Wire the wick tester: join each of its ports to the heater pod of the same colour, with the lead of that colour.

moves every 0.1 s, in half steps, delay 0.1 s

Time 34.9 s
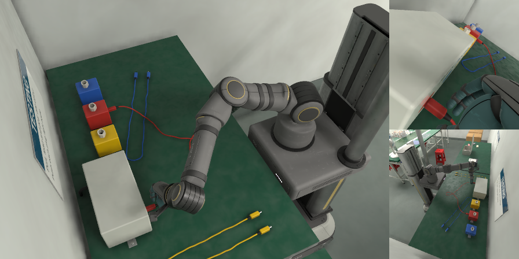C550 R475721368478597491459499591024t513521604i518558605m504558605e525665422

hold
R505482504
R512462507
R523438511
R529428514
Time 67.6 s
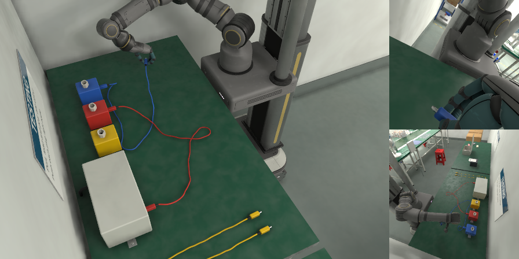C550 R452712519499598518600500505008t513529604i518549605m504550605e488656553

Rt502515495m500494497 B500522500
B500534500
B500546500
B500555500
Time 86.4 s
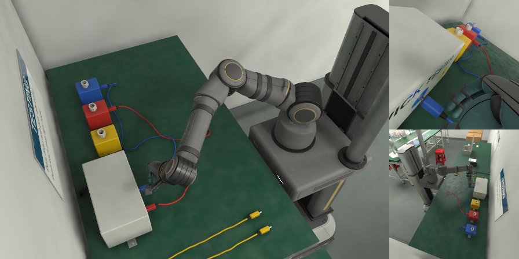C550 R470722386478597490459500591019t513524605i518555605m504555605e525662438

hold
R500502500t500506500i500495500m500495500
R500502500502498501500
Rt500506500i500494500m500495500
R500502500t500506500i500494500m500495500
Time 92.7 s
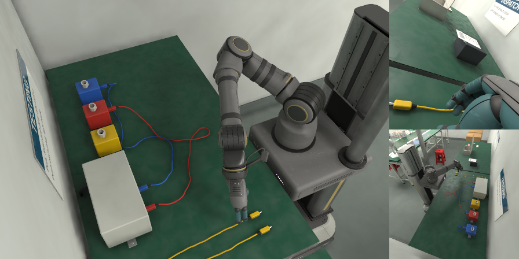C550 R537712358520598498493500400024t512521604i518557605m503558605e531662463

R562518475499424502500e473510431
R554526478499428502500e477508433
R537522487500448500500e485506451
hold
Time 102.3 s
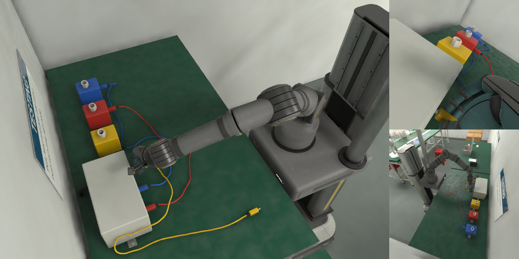C550 R457721399475596489459501591011t512527605i518551605m503551605e553647396

R503500503t500498500i500503500m500503500
R514502508501500498500t500497500
R527504513501500496500i500502500
R533506515502500494500t501499500i500502500m500501500
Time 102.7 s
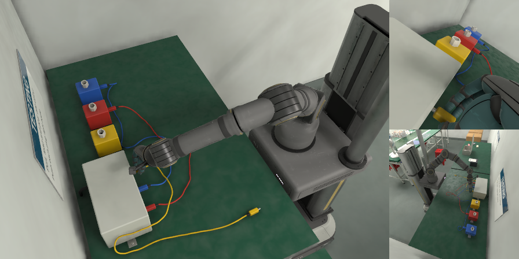C550 R458721399476596489459501591017t512525605i518553605m503554605e553647397

R531504514
R520502510
R511502504501498498500
hold
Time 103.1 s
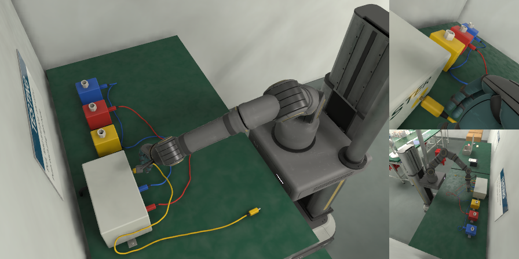C550 R463721401478597490459501591018t513524605i518555605m503555605e556644397

hold
R499500502500500500500
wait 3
R497498501t500506500i500495500m500495500
R496496500502500501500
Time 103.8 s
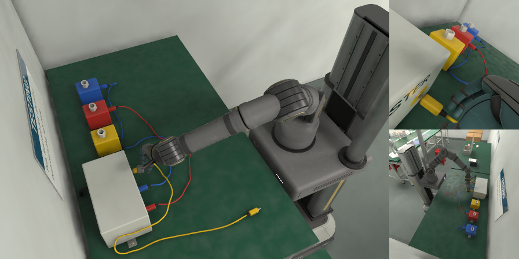C550 R463722401478597490459500591018t513524605i518555605m503555605e557644397

Rt500506500i500494500m500495500
Rt500505500i500494500m500494500
Rt500505500i500494500m500495500
Rt500505500i500494500m500494500
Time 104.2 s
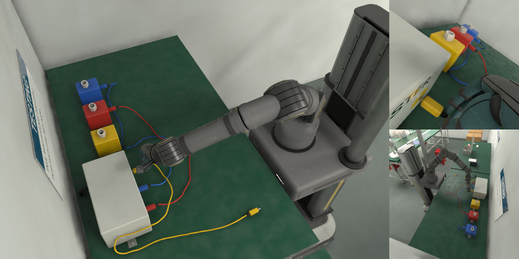C550 R463721401478597490459500591005t513531605i518548606m503548606e557644397

R498500499t500500499i499499499m500494499
Rt500500499m501494499
R498502499m501493499
R498502499t501508498i500494499m501498499
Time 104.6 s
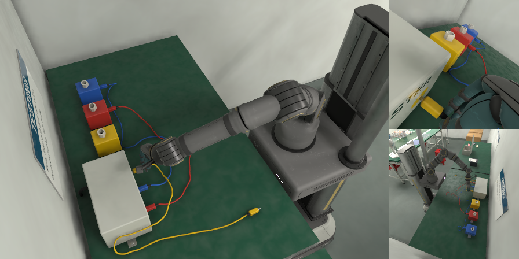C550 R463721401478597491459499591003t512529605i518547605m503543606e557644397

R494502498t502518494i499488496m500497497
R493500497t503527489i499484493m500494495
R489500496t503527488i499483492
R485500494
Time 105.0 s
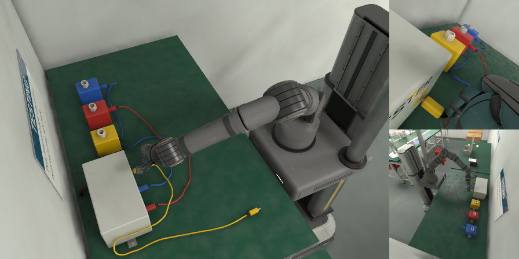C550 R462721401478597491459499591000t512532605i516545605m503542605e556645397

R482500491
R480500490
R481500488
R482500491
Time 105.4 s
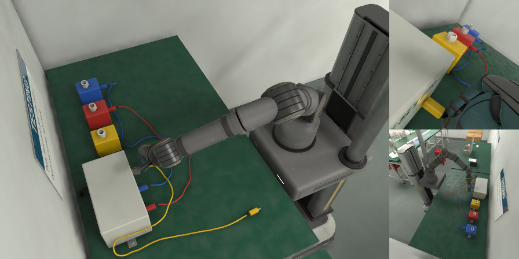C550 R461721400478597491459499591000t511532604i516546606m502542604e555646396

hold
hold
hold
R491500494
R494500498t504517493i501488495m501499499
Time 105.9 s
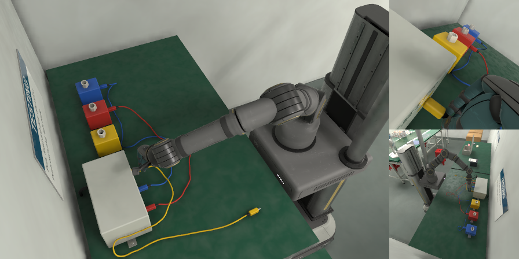C550 R461721400478597491459499591000t510532604i516546606m502542604e554647396

R496500499t503501498i501501498m501508500
R496500499t502490500i501510499m501515501
Rt502488500i501511499m501515501
Rt502487501i502511500
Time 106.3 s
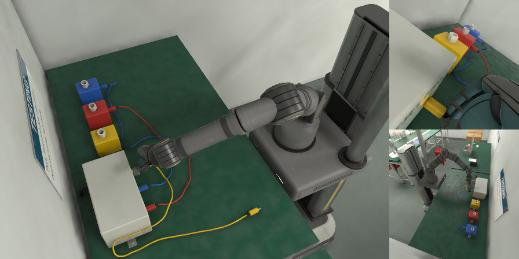C550 R460722400478597490459500591010t512528604i517551605m503552605e555646396

Rt500494500m500504500
Rt500499500i500501500
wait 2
R509474506
R518452509500494500500
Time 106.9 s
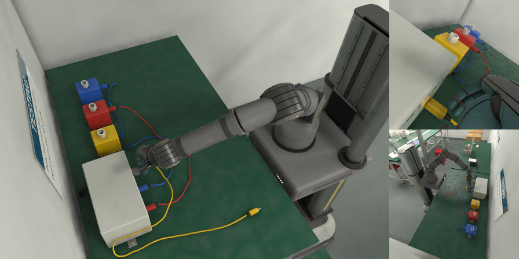C550 R460722400478597490459500591025t513521604i517558605m503558605e555646396

R529436509500476500500
R539442505499452497500
R549458496501436498500
R559474487501428498500
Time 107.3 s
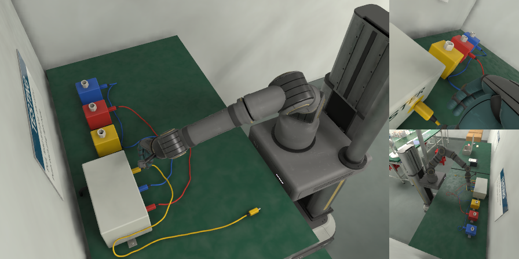C550 R464713401479597488449500586024t513521604i517558605m503558605e560639401

R565488478501426498500
R567496473501424498500
R565500472501424498500
R566502470501426498500
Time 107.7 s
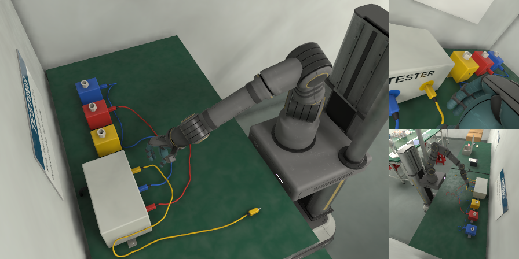C550 R474710398486597481419500558024t513521604i517558605m503558605e570628413

R564502469501426498500
R564502469500426500500
R561502470500430500500
R559500472500434500500
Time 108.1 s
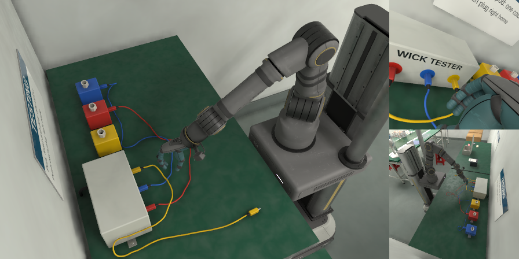C550 R485711393496597478402500520024t513521604i517558605m503558605e575623426

R556500473500436500500
R555500475501436498500
R555500475502436501500
R559500470502432501500
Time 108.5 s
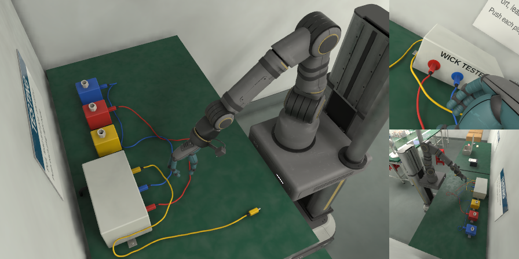C550 R495711388504598478401500483024t513521604i517558605m503558605e578622433

R560500468500428500500
R563502465500424500500
R563500465499424502500
R565500466499424502500
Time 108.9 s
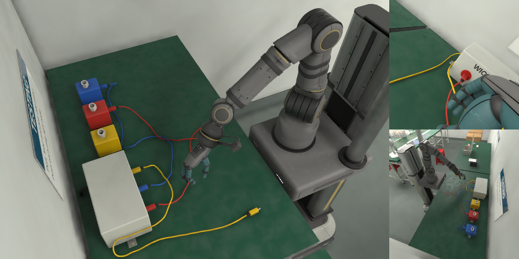C550 R505711384512598482415501447024t513521604i517558605m503558605e579622436

R566502468499424502500
R566502468500424500500
R565502467500424500500
R565502466500424500500
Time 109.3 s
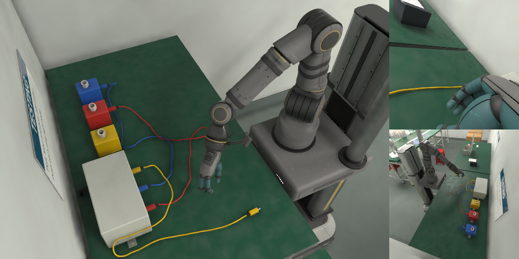C550 R517712378517598488445500417024t513521604i517558605m503558605e579622435

R567504466500424500500
R567502466500426500500
R566504468500426500500
R566504468499426502500
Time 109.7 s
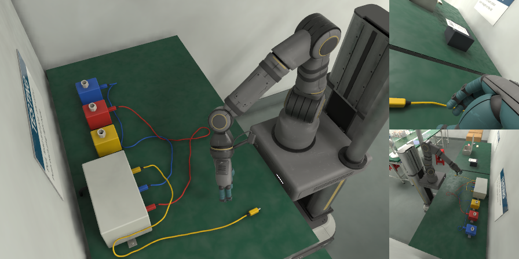C550 R526712373519598496480500402024t513521604i517558605m503558605e577623430

R566510470499426502500
R560520472499426502500e487514445
R551526479500432500500
R533522487500452500500
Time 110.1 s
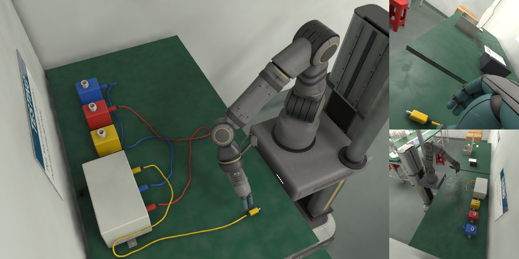C550 R539714368518598505527500404024t513521604i517558605m503558605e575624424

hold
hold
hold
hold
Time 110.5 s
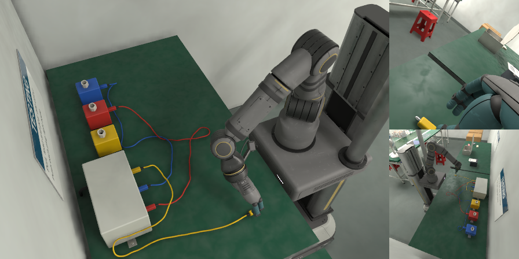C550 R543716367516598508546500411024t513521604i517558605m503558605e574625419

R502530501
R507558503
R509572504
R509562506
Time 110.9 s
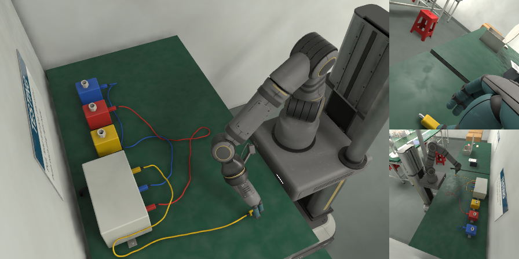C550 R544722367516598508546500411024t513521604i517558605m503558605e573626417

R507544505
R505528504
hold
R499506502
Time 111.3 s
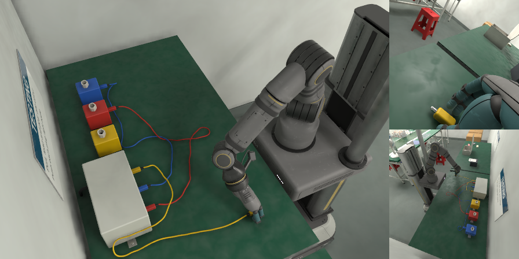C550 R545729367516598508546500411024t513521604i517558605m503558605e570628412

hold
Rt500502500m500498500
Rt500504501i500497501m500496501
hold
Rt500504500i500496500m500496500
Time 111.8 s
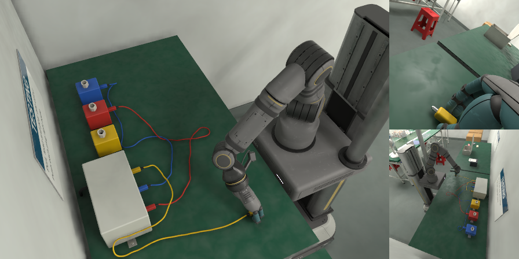C550 R545729367516598508546500411021t513523605i517557605m503557605e570629412

Rt500506500i500494500m500495500
Rt500506500m500495500
Rt500505500i500495500m500495500
Rt500501499i500498500m500495500
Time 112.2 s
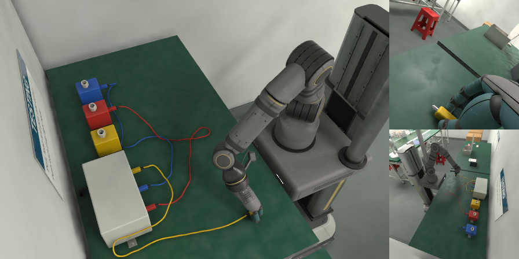C550 R545729367516598508546500411011t513528605i517552606m503552605e570629412

Rt500503499i500498499m500499500
Rt500510497i500494498m500499499
Rt501516495i500491497m500497499
Rt502519493i500489496m500495498
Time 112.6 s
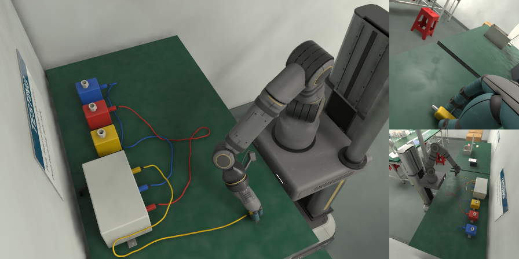C550 R545730367516598508546500411009t513529605i518550605m503551605e570629412

hold
Ri499489496
hold
hold
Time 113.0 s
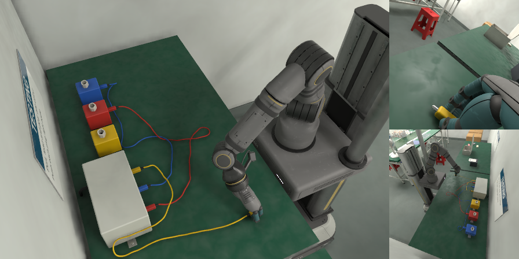C550 R545730367516598508546500411008t513530604i518550605m503551605e570629412

R497472501500504500500
R497442503500510500500
R491412512501530498500
R486400525501550498500
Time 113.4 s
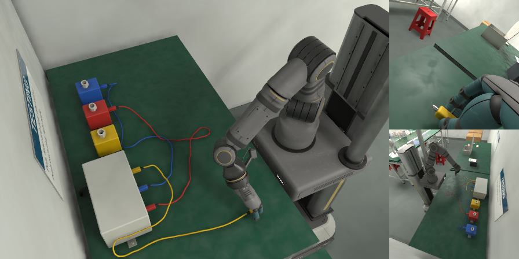C550 R545724367516598508543500410008t513530604i518550605m503551605e571627415

R473406547501564498500
R458422567501570498500
R447446584501572498500
R441466595501574498500
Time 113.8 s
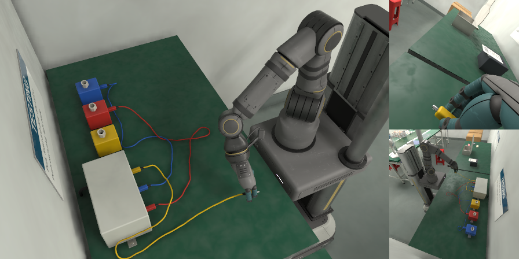C550 R540710375519598502510500400008t513530604i518550605m503551605e579622434

R437480600501574498500
R436488602499572497500
R436490602499572497500
R436490602501572498500
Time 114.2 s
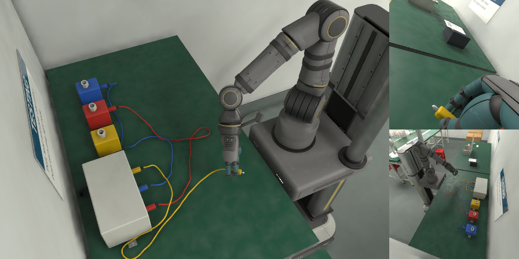C550 R530706391519598493468499405008t513530604i518550605m503551605e587623448

R437490604501572498500
R437490604501572498500
R438490602501572498500
R436490602501572498500
